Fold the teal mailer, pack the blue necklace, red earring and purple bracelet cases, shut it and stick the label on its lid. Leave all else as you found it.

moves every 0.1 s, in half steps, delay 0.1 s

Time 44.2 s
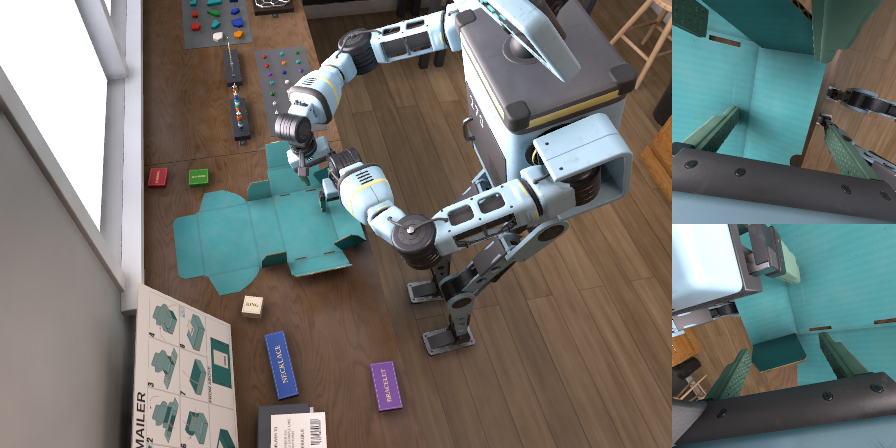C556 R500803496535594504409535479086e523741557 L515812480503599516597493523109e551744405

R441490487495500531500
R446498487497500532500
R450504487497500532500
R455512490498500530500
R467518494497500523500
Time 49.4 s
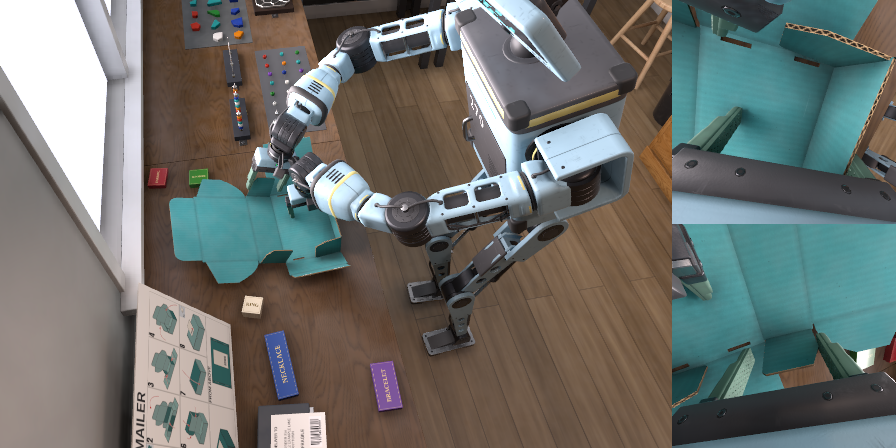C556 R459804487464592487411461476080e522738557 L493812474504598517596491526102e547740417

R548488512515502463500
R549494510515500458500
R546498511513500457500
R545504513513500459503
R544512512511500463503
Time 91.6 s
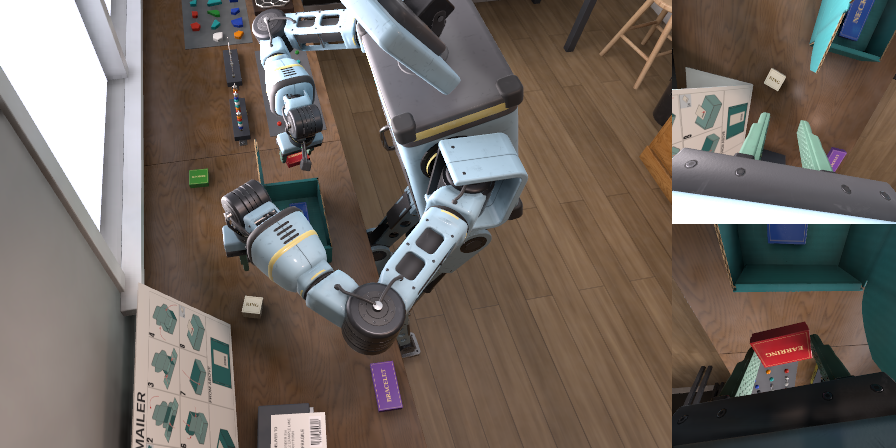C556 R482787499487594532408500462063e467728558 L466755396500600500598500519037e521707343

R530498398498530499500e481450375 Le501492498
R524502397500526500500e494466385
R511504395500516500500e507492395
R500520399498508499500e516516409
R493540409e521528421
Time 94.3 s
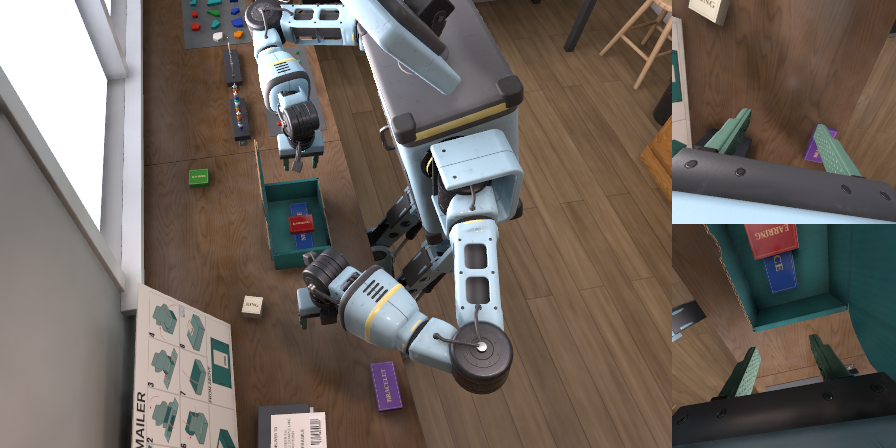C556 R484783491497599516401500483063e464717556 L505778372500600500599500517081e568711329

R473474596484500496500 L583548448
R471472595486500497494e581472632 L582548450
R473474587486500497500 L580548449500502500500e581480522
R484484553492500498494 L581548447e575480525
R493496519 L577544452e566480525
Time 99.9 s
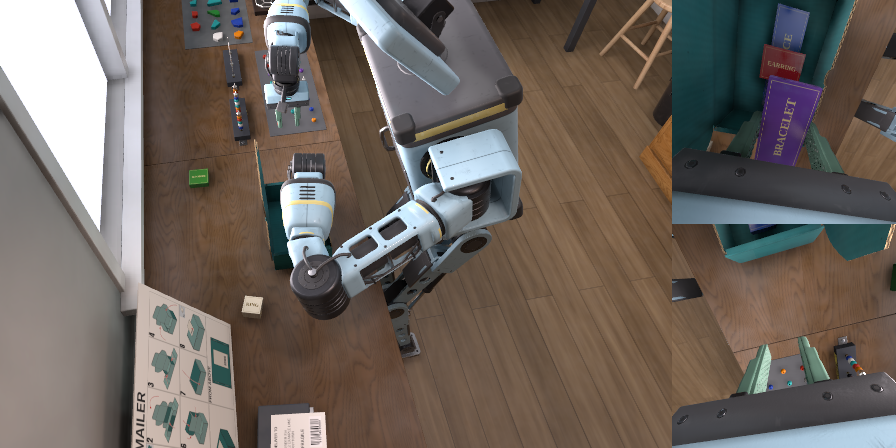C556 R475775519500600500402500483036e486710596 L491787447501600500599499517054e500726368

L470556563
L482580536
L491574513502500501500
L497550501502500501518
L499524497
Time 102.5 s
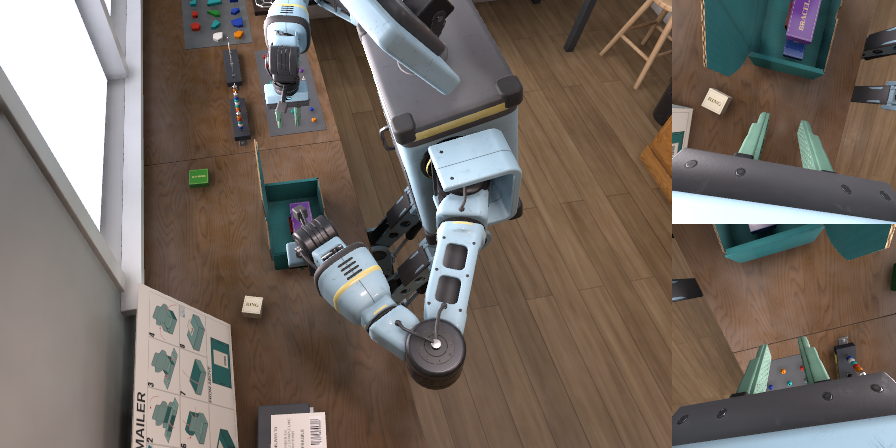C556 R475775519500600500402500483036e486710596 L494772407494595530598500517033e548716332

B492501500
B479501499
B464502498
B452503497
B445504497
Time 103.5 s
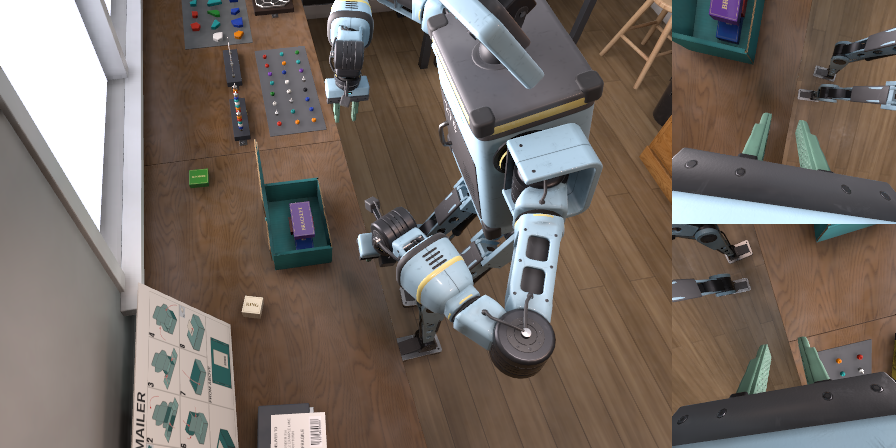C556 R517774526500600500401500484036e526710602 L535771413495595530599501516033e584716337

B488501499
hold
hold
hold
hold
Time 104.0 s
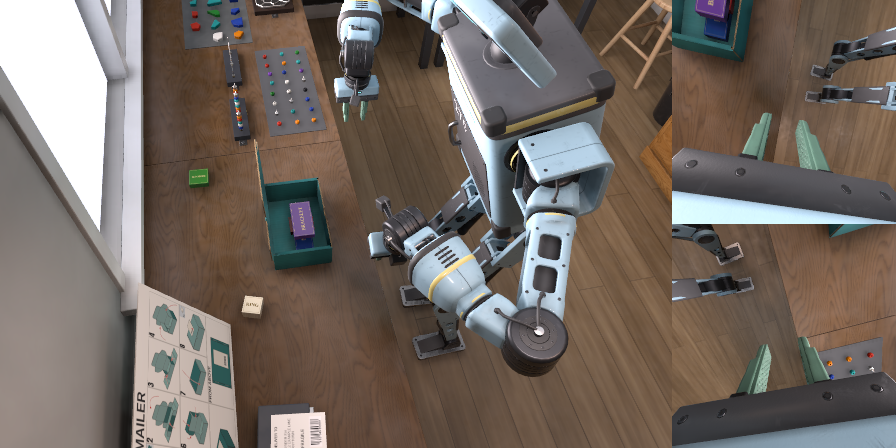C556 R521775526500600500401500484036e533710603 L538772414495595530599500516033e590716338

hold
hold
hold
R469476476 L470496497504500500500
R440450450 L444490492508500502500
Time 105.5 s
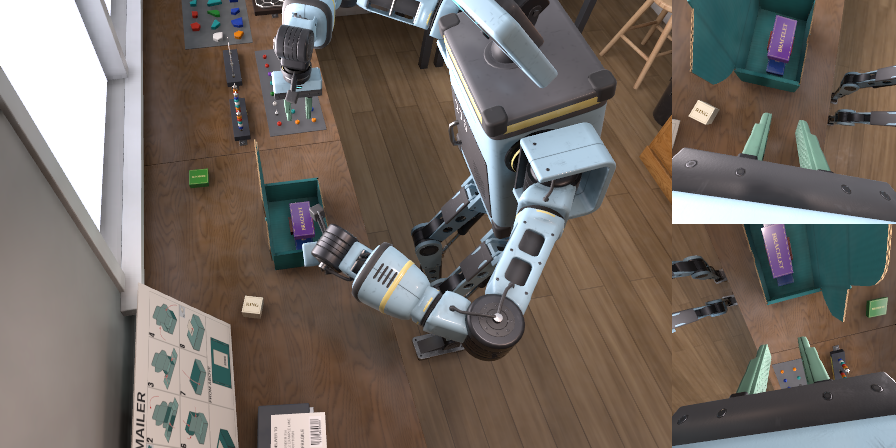C556 R482743493501600500401501484036e512696567 L501765409493588547599500516033e573717345

R433470423500498500500 L433488491510498503500
R436482417e493486387 L434488490510498503500
R441496415e501490385 L437488491508500502500
R447504418 L441488493508500502500
R464508442 L458494495505498503500
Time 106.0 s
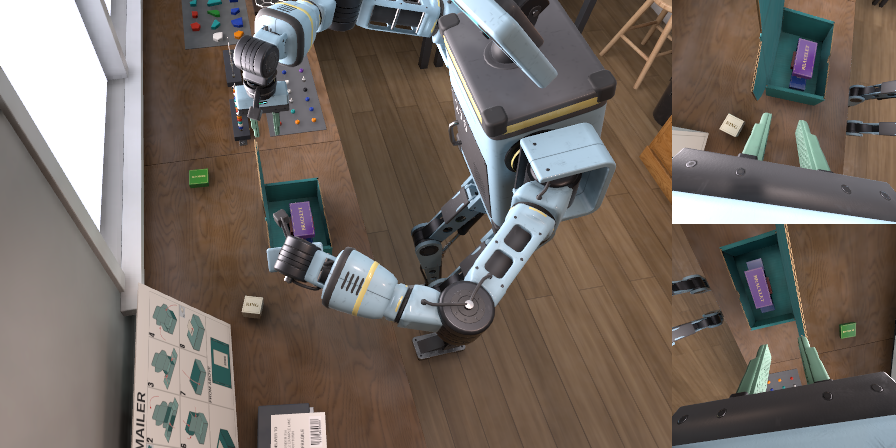C556 R465737472502600500402502483036e509692538 L483761407492583555599499516033e562719352

R484504474 L481496497
hold
hold
hold
hold
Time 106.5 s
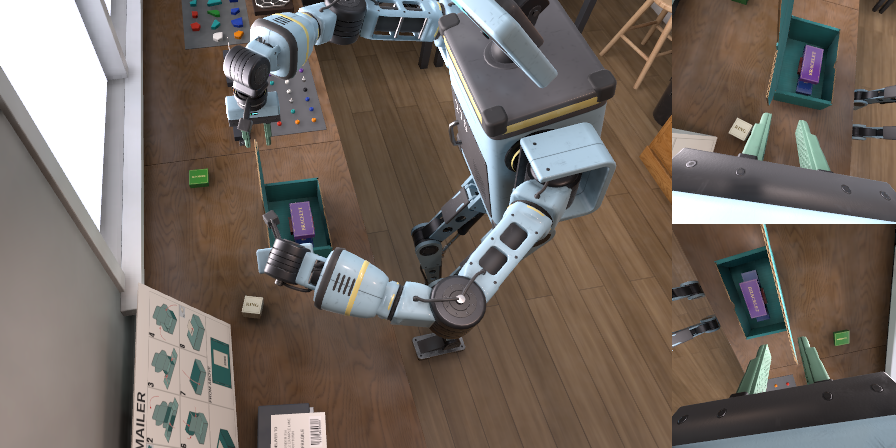C556 R462738466501600500402501483036e510692526 L479760406490582556599500517033e559719355

hold
R497500501 L499500497
hold
hold
R500506500500500500490
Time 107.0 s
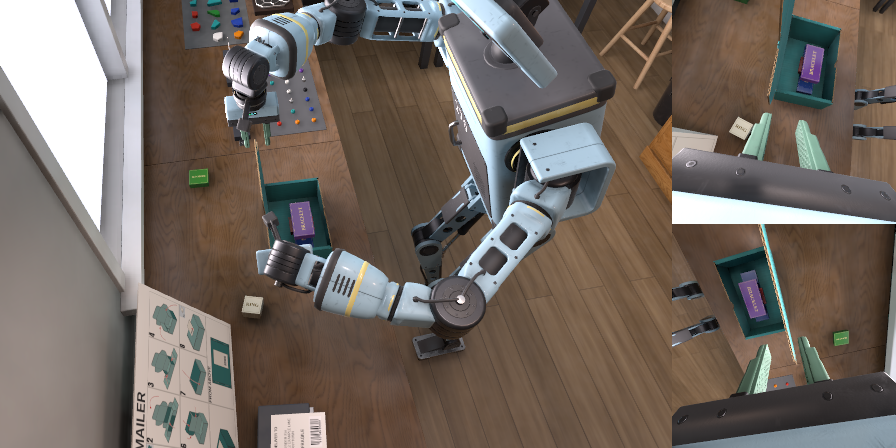C556 R462738466501600500401501483036e510692526 L479760406490582556598500517033e559719355

R500528500
R499552502499500502500
R499558502
R499554502
R500550500
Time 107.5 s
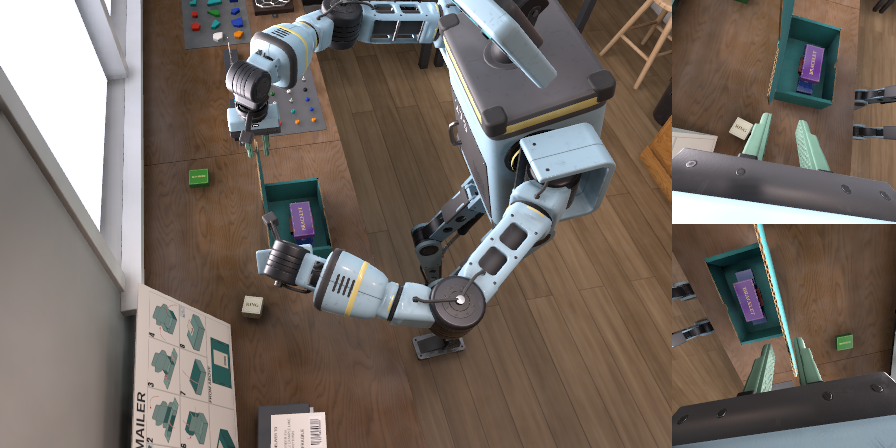C556 R462748467500600500402500483026e509697528 L479761406490582556598500517033e559720355

R500546500 L500500500
R500528500
hold
hold
R500500500500500500474
hold
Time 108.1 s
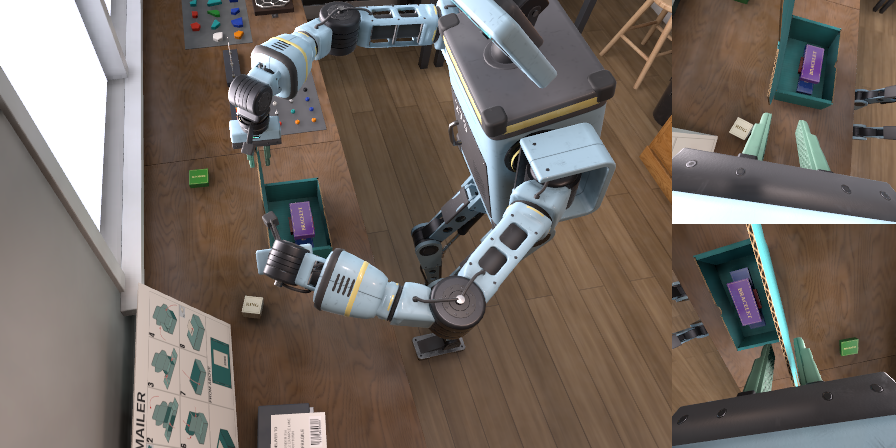C556 R462756467500600500402500483026e508702529 L479760406490582556598500517033e559719355

hold
hold
R502500501499500502500
R508504502497500514500e497488534
R514508503495500529500
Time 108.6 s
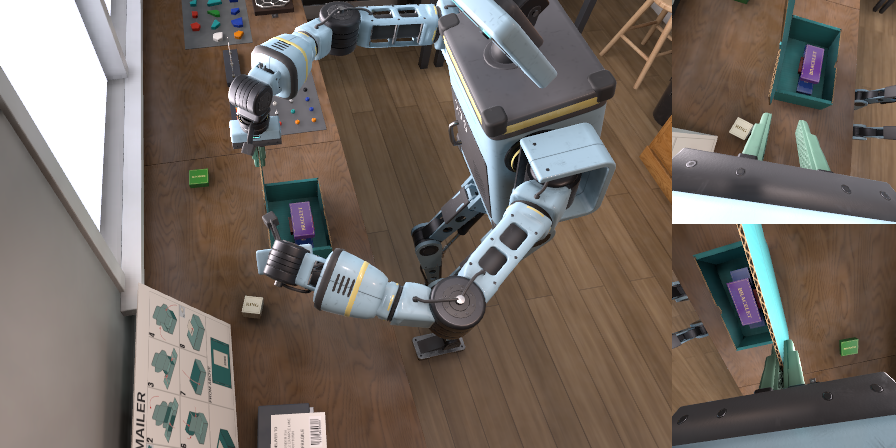C556 R462756467500600500402500483002e508702529 L479761406490582556598500517033e559719355

R518510504494500535500
R518514504494500535500
R513514504494500535500
R512516504494500535500
R507516504493500537500
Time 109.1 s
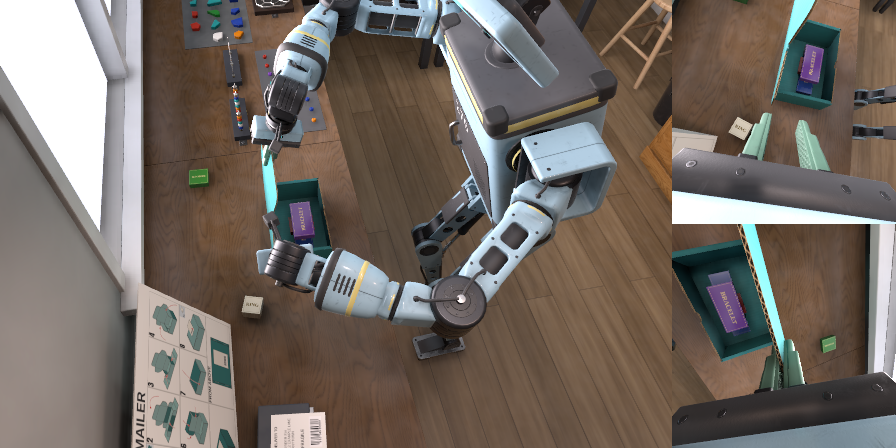C556 R466756467470595495406469483002e507699544 L479761406490582556598500517033e559719355

R503516504493500537500
R501518503494500535500e501502516
R501518503494500535500
R500518504495500533500
R500520504495502533500
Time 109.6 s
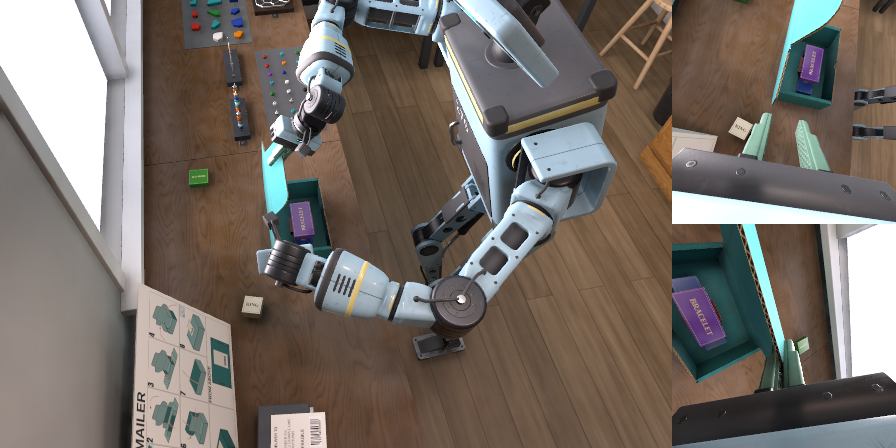C556 R469757467439578489423438486002e508698550 L479760406490582556598500517033e559719355

R500520504495502533500
R500520504495500533500
R498520504496500531500
R498520504494502530500e497526487
R498520504494502530500e497528483
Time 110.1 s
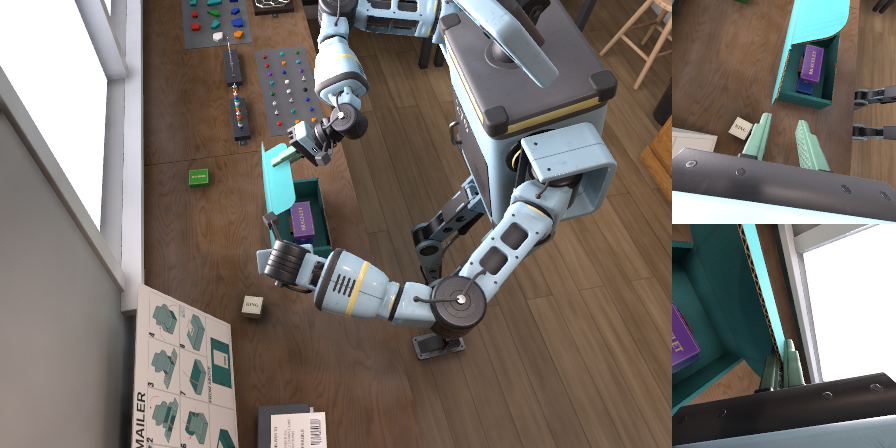C556 R470758468416552485448415490002e507704549 L479760406490582556598500517033e559719355

R496520504496502531500e498532486
R496522504496502531500e500536482
R496522504494502530500e502534479
R497522505494502530500
R496522504494502530500
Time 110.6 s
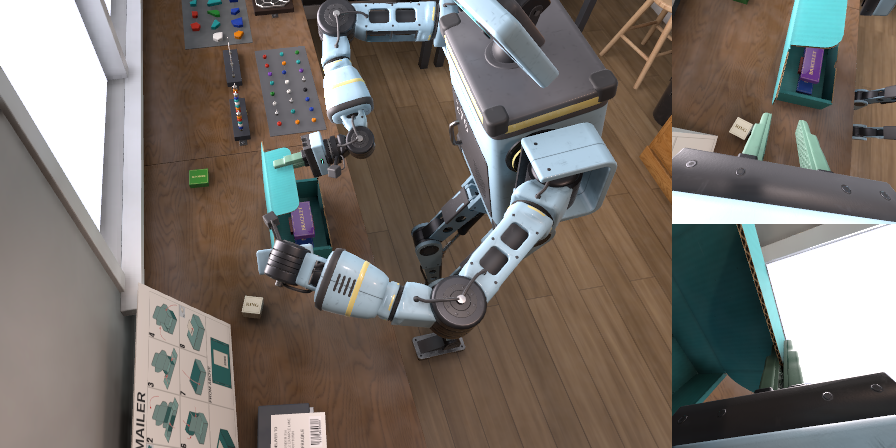C556 R470760468404520482480402496002e507711544 L479760406490582556598500517033e559719355

R496522504495502529500e503550484
R496522504495502529500e506560492
R496522504495502529500e512566495
R496520504496502527500e513560495
R496518504497502514500e510540498
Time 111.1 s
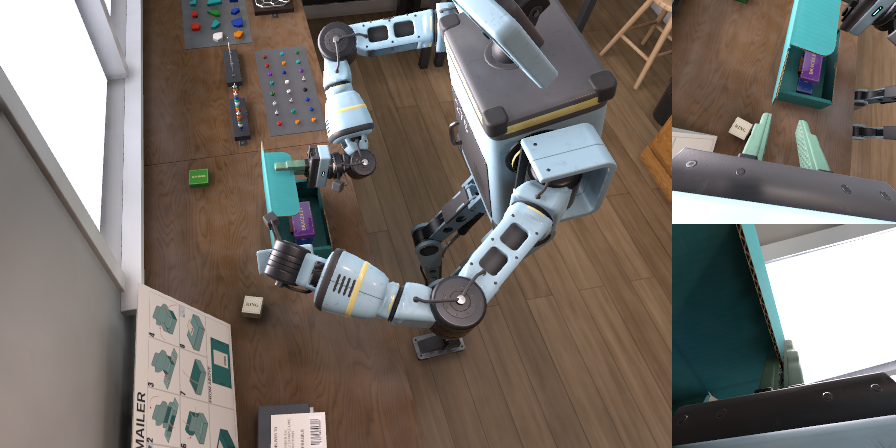C556 R470761468403486482514401503002e509724539 L479760406490582556598500517033e559719355

hold
hold
hold
R498514504501502494520 L475502523e477494520
R498512504501502494540 L456502543e456492539
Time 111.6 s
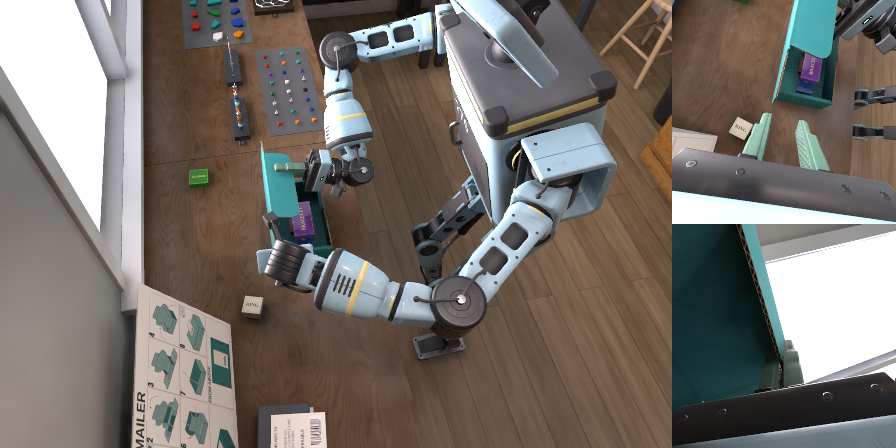C556 R470762468404477482523403504003e510729539 L479760406490582556598500517033e559719355

R498490504501502489540e499498520 L465500534
R500466504502502483540e497488534
R504456500503500481530e495476533 L501500498
R506458505502500483500
R505476545501500489500
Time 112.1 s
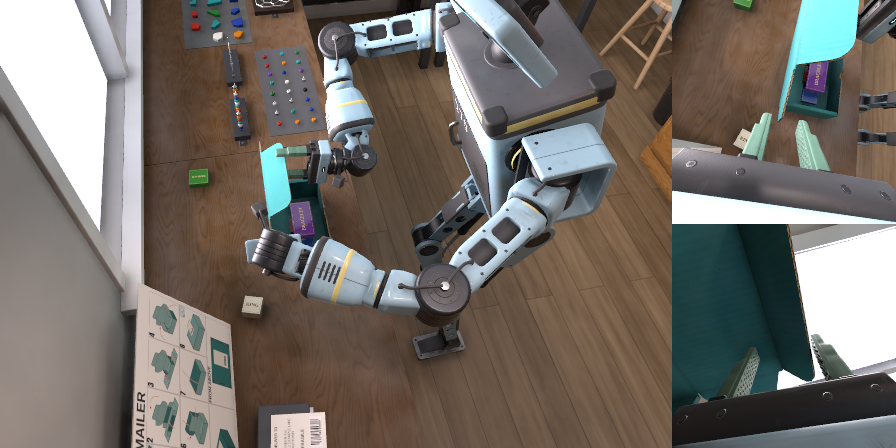C556 R471756468402490483510401502068e509726544 L473760412490582556598500517033e553718361

R504492582501500494464e503476580
R501500588500498491500e508474587 L501500503
R497502570498496486500e513472582
R494506548498492477500e516472572
R494508530497490470500e516468566
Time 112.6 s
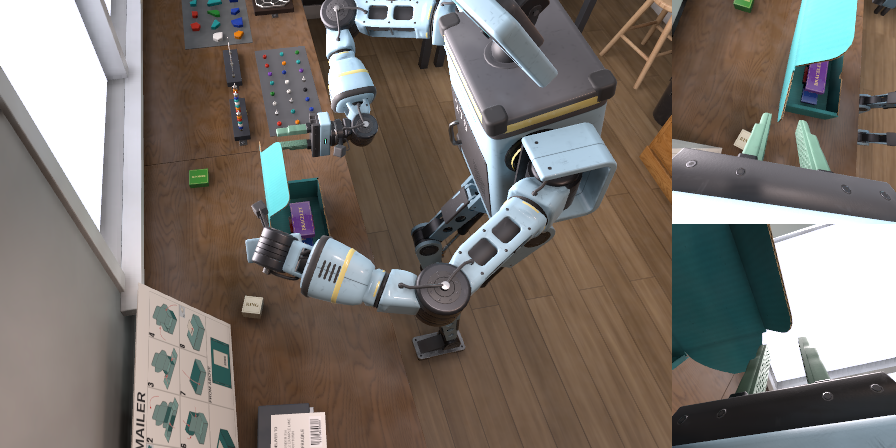C556 R471754487402501480498400502032e511719564 L473760412490582556598500517033e553718361

R495508524495490464500e519468561
R492506525495490464500e522464560
R494510526497490465500e525466557
R495508524496490467500e527464554
R496506522494488466500
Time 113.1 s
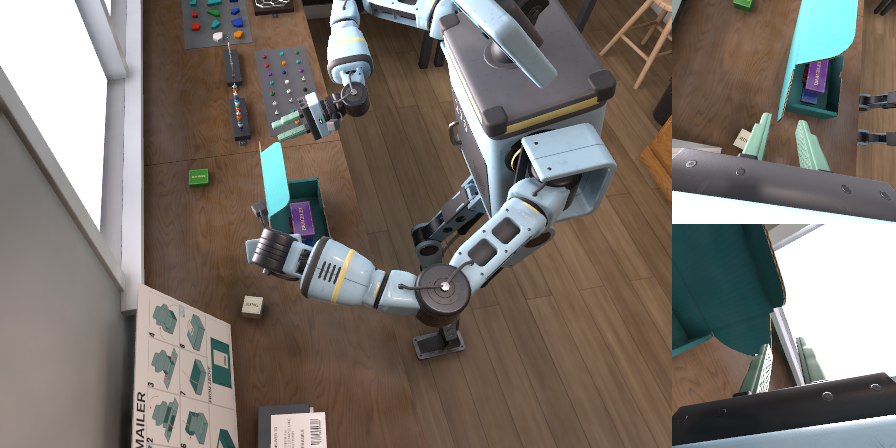C556 R469756494410531471467406504032e516710580 L473760412490582556598500517033e553718360

R496510522495488464500
R492508521497490465500
R491508518497490465500
R492508516497490465500
R491508513495488464500
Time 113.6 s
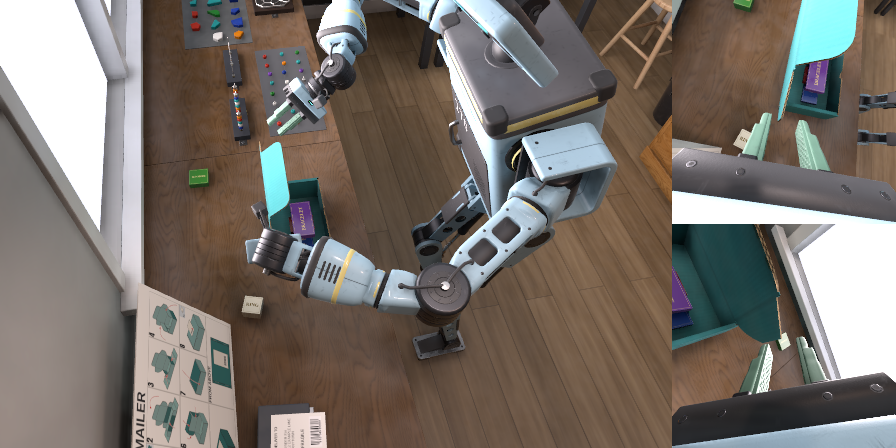C556 R467758500427556461438422502032e524701592 L473760412490582556598500517033e553718361

R490508511495488464500
R491506509497490465500
R490506506497490465500e497468487
R489506504496490467500e494482486
R487506503496490467500e491496487
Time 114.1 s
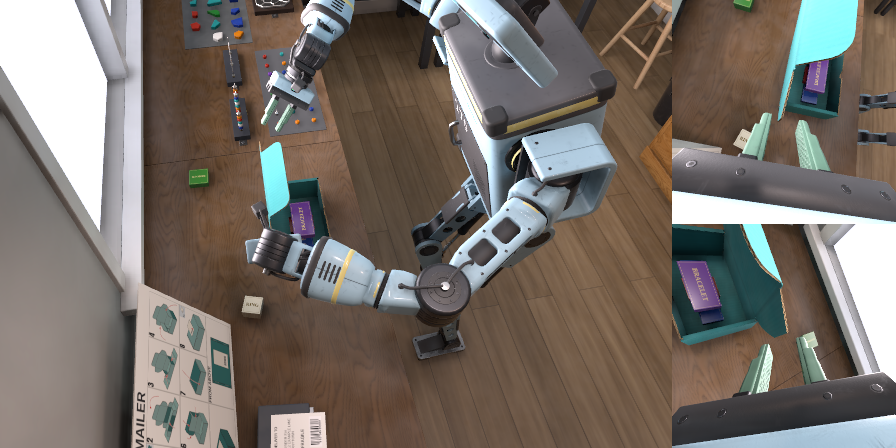C556 R464760502453574452416445497032e526692592 L473761412490582556598500517033e553718361

R487504500498490468500e486512484
R487508498496490467500e482522482 L500502500
R486506497495490464500e478526476
R483504494495488464500e474530467
R482502491494488466500e471530459
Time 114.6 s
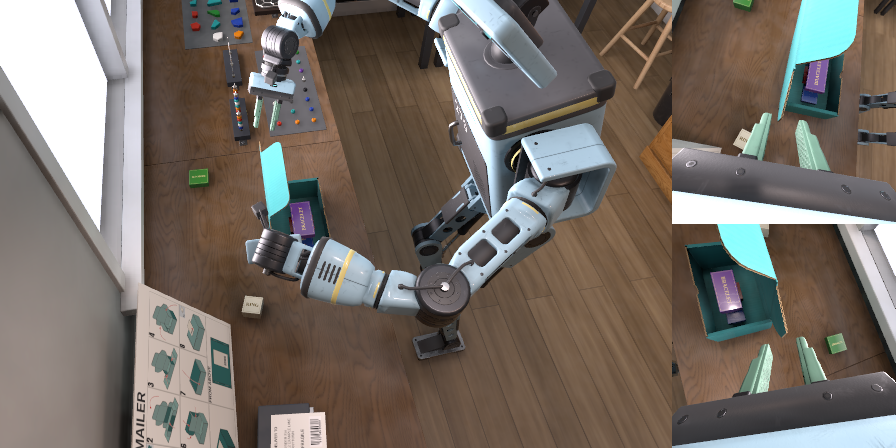C556 R460761502482583447404473491032e522695588 L473760412490582556598500517033e553719360

R482506491496488467500
R481504493496488467500
R487500496497492474500
R495500497
R498500499499500497500
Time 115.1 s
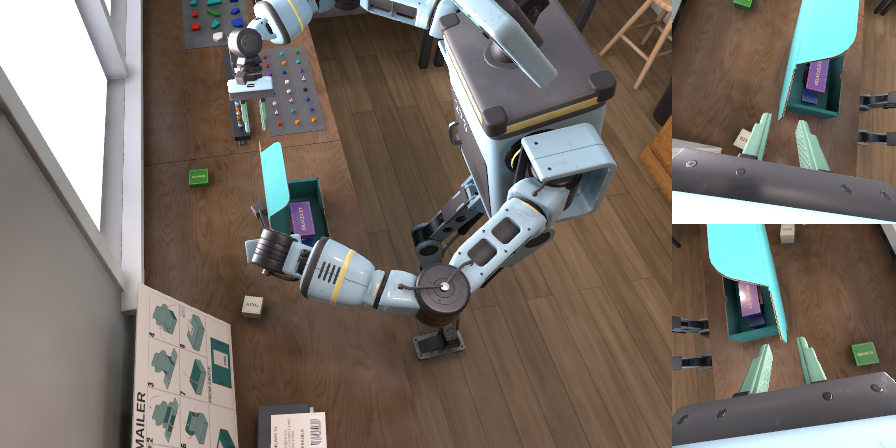C556 R456762501510582444402500482032e514702575 L473761412490582556598500517033e553718361

hold
hold
R499504497502500501494 L499506502500500500494
R499524484500496500500 L494526517
R500546469500494500500 L490546533
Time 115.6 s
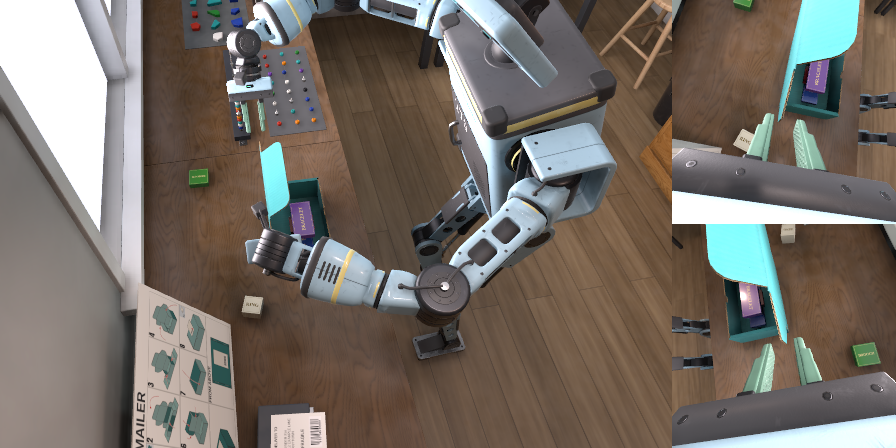C556 R456763500511582444402500482026e513703574 L473761412490582556598500517027e553718361

R501552467500496500500 L489550535
R500536473e493512479 L492536525500498500500
R503518486 L498518513
hold
L500500500
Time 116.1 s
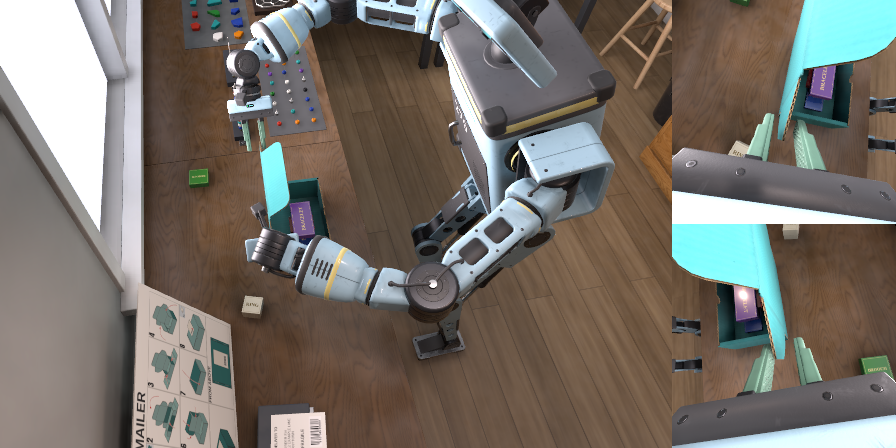C556 R456772493512582444402500479026e511708567 L471771419490582556598500518027e550724365

R500502500500500500474 L500502500500500500474
hold
L500500500
hold
R500500500500502500500 L500498500500498500500
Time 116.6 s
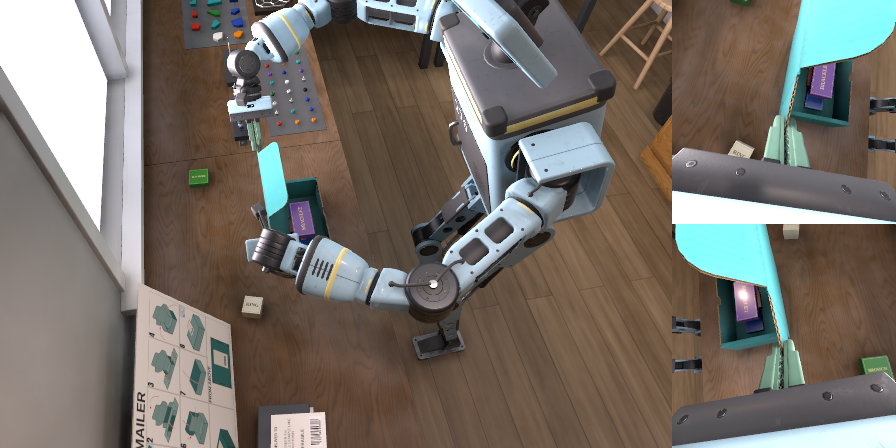C556 R456772493512582444402500479002e511708568 L471771419490582556598500518003e550724365

R506500501501514503500 L505500503499486502500
R514500503501528503500 L513500504500474504500
R521502503499534502500 L520500505500468504500
R521502502499536502500 L519500507501466503500e532490467
R520504501499536502500 L516500508503466504500
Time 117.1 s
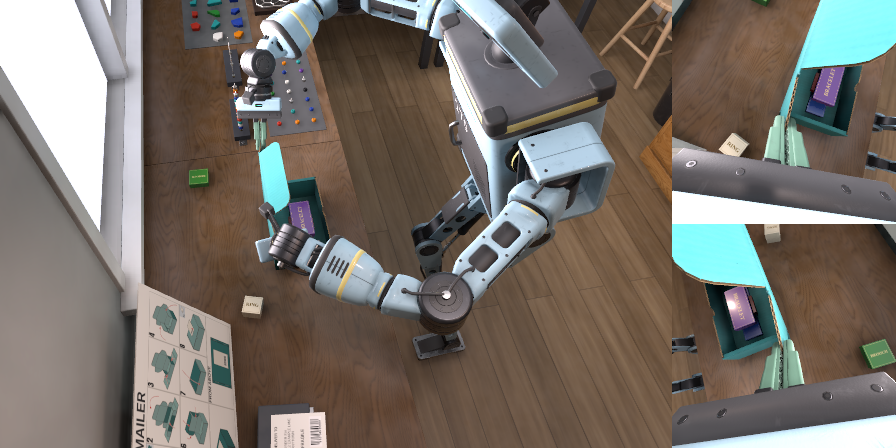C556 R459772494498582442400498499002e514705575 L474771420477582552593502537002e556724359

R518504500499536502500e513460520 L516500508503466504500
R517504497499536502500 L515500510503466504500
R517506497499536502500 L514500512503468504500
R515506496500534500500e505456494 L513500511503470504500
R513506495500532500500e500452478 L510500512503470504500
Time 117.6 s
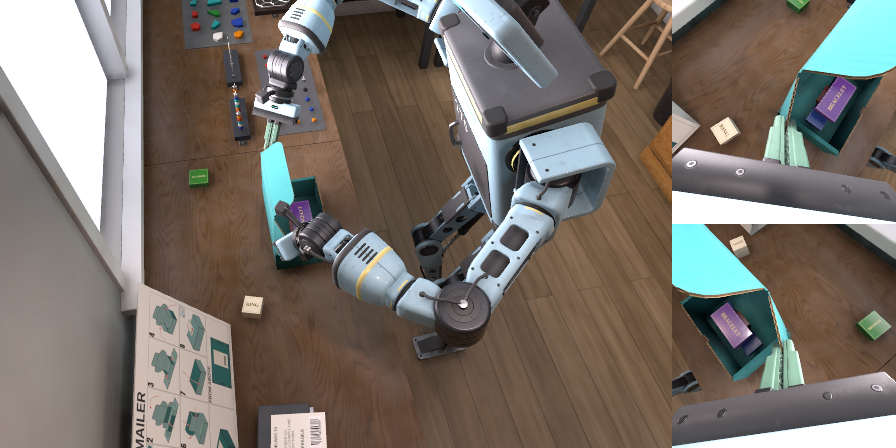C556 R464772493476580444406494532002e517694580 L479771422459581543577505564002e562721353

R513506497500528500500e497454470 L508500511503472504500
R513506497500524500500e498468477 L508502511503476504500
R511506496503524499500e497496492 L508502511504480502500
R512508495500526500500e498528513 L508502511504476502500
R512508493499530502500e497554523 L506502514503472504500
